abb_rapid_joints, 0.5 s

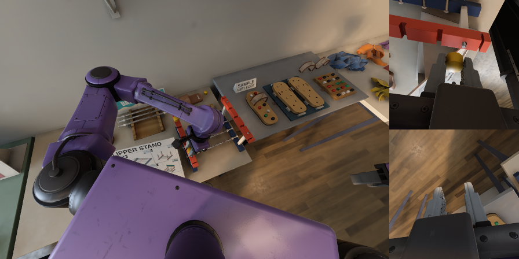R joints 87 115 105 130 -38 -123 -129, 300 -459 332, 0 0 -100, -13 99 0, 31. L joints 85 32 86 131 -43 -122 91, 268 86 228, -18 21 -96, -77 -64 0, 26. Torso joints 835. Base. Head 17 63. Camera 110 19 751, 43 13 -89, 30 -96 0
T_ROB_R: MoveAbsJ [87.1,114.8,105.4,129.8,-38.3,-122.8,-129.3], vmax, fine, tool0;
T_ROB_R: g_MoveTo 31.3;
T_ROB_L: MoveAbsJ [85.0,32.3,86.0,131.0,-43.3,-121.7,91.4], vmax, fine, tool0;
T_ROB_L: g_MoveTo 25.8;
Set_torso [835.2];
Set_base [0.0,0.0,0.0];
Set_head [17.2,63.1];

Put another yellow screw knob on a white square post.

T_ROB_R: MoveAbsJ [87.1,114.7,105.7,129.6,-38.0,-123.1,-129.2], vmax, fine, tool0;
T_ROB_L: MoveAbsJ [79.8,29.7,83.7,129.7,-50.4,-120.0,92.1], vmax, fine, tool0;
T_ROB_L: g_MoveTo 11.7;
Set_torso [833.6];
Set_head [17.0,63.0];
